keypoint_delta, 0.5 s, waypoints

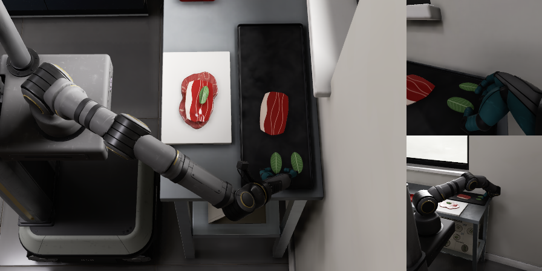R 165 1682 585, 1 73 68, 100 0 -2, 19, tips 14 17 91, 14 62 91, 5 37 62. Base. Camera 1707, -2 93 38, 100 2 0

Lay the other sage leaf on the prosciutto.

R502523519505500499496500499t500500500i500500500m500500499 B500500500
